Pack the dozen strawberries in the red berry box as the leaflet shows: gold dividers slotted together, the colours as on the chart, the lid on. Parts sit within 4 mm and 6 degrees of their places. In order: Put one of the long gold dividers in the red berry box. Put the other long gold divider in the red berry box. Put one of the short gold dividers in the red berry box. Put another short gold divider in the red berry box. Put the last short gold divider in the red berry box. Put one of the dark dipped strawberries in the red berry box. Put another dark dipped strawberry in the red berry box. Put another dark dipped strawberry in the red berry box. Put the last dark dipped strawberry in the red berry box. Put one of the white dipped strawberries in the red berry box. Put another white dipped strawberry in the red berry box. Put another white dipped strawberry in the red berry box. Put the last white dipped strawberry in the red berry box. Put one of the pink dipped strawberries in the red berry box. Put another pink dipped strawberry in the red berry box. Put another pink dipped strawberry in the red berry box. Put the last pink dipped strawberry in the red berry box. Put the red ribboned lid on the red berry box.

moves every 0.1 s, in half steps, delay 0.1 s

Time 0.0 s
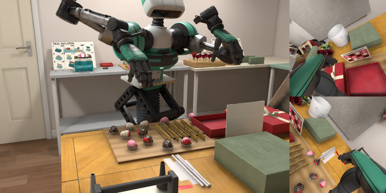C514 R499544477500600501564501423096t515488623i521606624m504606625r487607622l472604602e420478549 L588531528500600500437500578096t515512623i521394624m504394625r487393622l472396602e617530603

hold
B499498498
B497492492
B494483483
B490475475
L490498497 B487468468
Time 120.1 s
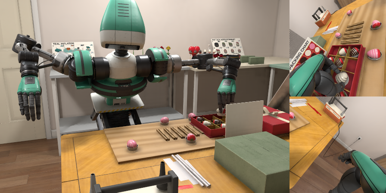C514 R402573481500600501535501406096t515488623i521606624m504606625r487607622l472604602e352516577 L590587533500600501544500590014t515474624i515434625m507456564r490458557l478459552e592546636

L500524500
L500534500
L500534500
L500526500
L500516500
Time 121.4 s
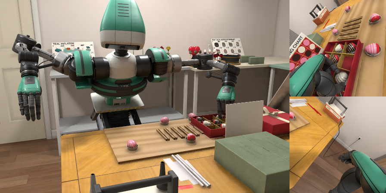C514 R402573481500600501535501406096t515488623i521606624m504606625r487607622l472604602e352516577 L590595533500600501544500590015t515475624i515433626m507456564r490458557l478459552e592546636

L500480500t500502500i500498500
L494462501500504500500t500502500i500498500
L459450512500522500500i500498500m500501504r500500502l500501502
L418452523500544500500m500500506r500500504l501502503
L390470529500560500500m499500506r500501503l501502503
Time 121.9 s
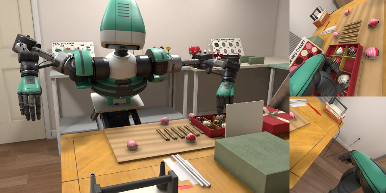C514 R402573481500600501535501406096t515488623i521606624m504606625r487607622l472604602e352516577 L584588535500600501553500585019t515477624i515430625m507457566r490458559l478460553e592545637

L380490532500566500500m499500506r500502504l501502503
L390512529500560502500m500500502r500502504
L412526526500550502500m500500502l500500502
L447534515502530502500m500500502r500500502
L476532506l500500501
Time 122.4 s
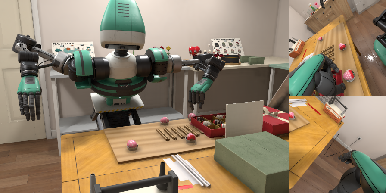C514 R402573481500600501535501406096t515488623i521606624m504606625r487607622l472604602e352516577 L559588542500600500587500550019t515477624i515429626m506457572r490461564l479462558e593546633

L494520501500502502500r500499501l500500501
L500508502r500499501
Ll501499501
L500500500500500500500
hold
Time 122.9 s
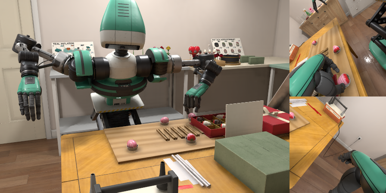C514 R402573481500600501535501406096t515488623i521606624m504606625r487607622l472604602e352516577 L558592542499600500588500548019t515477624i515429626m506457574r490460566l479461559e593546633

L500508500
L502522502500502500500
L502526502
hold
L500504500
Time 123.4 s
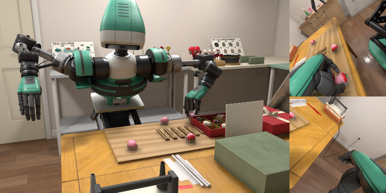C514 R402573481500600501535501406096t515488623i521606624m504606625r487607622l472604602e352516577 L558596542499600501588500547019t515477624i515429626m506457574r490460566l479461559e593547633

hold
hold
Lt500495500i500506500
hold
Lt500495500i500506500
Lt500498499i500503499
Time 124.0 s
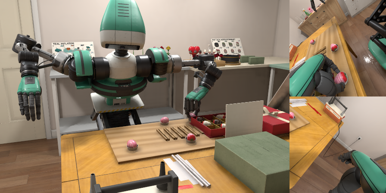C514 R402573481500600501535501406096t515488623i521606624m504606625r487607622l472604602e352516577 L558596542499600501588500547015t515474625i515432626m506457574r490460566l479461559e593547633

Lt501494499i501507498m500500498r500500498l500500499
Lt501493498i501508498m500500497r500500497l500500497
L500490500t501492498m500500497r500500497
L500472500m500500497r500500497l501500497
L513450491500494500500m500500497r500500497
L540436477500486500500t500493499i501508498m500500497r500500497l500499498
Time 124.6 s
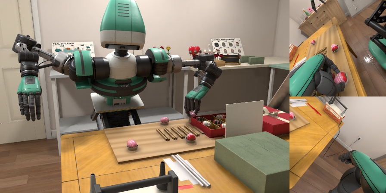C514 R402573481500600501535501406096t515488623i521606624m504606625r487607622l472604602e352516577 L558593542499600501588500547014t515474624i515433626m506457570r490460562l479461556e593546633

L573444458500476500500
L600468443500468500500m500500497r500499498l500499498
L615490434500462500500
L621500432502458500500
L621502432500458498500m500499498r500499498l500499499
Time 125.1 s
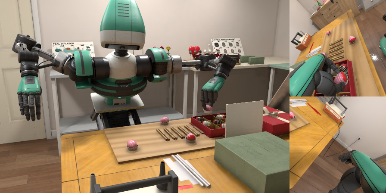C514 R402573481500600501535501406096t515488623i521606624m504606625r487607622l472604602e352516577 L580583530499600501573501568014t515474624i515434625m507457566r490459559l479459553e595548624

L619502432500460498500
L609502439500464498500
L594506446500468498500e502500448
L569512460498476496500
L542516476498484496500
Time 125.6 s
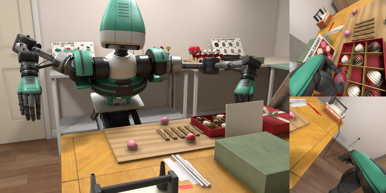C514 R402573481500600501535501406096t515488623i521606624m504606625r487607622l472604602e352517577 L607584514498600501549500587014t515474624i515434625m507456564r490458557l478459552e596549611

L519516490
L508508497
hold
hold
hold
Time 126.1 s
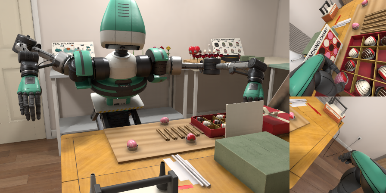C514 R402573481500600501535501406096t515488623i521606624m504606625r487607622l472604602e352517577 L611587512499600500545500589014t515474624i515434625m507456564r490458557l478459552e596549609

L500512500
L500524500
L500534500
L502534500
L500528500
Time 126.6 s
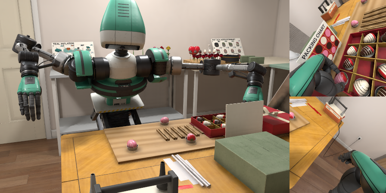C514 R402573481500600501535501406096t515488623i521606624m504606625r487607622l472604602e352517577 L611593512499600500545500589014t515474624i515434625m507456564r490458557l478459552e596551610

L500518500
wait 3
Lt501494499i501505499
Lt500498500i500502500
Lt500501500i500499500
L500496500t500501500i500499500
L500480500t500502500i500498500
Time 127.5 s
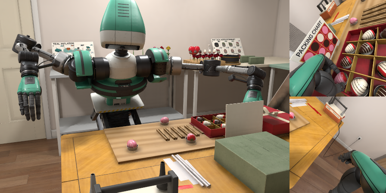C514 R402573481500600501535501406096t515488623i521606624m504606625r487607622l472604602e352517577 L611595512499600500545500589016t515475625i515432626m507456564r490458557l478459552e596551610

L494462501500502500500t500503500i500498500
L468450507500520500500t500502500i500498500m500501503r500500502l500500502
L437452513500542500500m500501506r500502503l500502504
L413468517500560500500m500500506r500501506l500501503
L403488518502566500500m500500503l501502505
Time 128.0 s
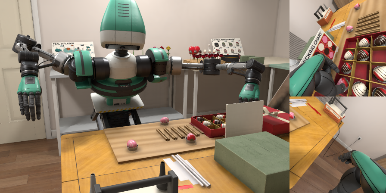C514 R402573481500600501535501406096t515488623i521606624m504606625r487607622l472604602e352517577 L603585513500600500560500580019t515478625i515430626m507457568r490459560l478460555e596550609

L399500519502568500500t500499500m500500502r500500504l501501503e498500480
L397500519500570502500m500500502l501501503e498500476
L397500521500570502500r500500502e498502472
L397502521502570502500m500500502l500500501e495508466
L399500519502570500500m500500502e495504460
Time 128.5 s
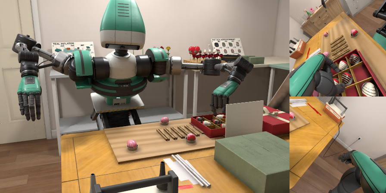C514 R402573481500600501535501406096t515488623i521606624m504606625r487607622l472604602e352516577 L578585519500600500595500532018t515477625i515430626m507457572r490460565l479461559e595551603

L397500519500570502500m500500502
L397502521502570502500
L397498521502568502500
L397500521500568500500
L397500521500568500500
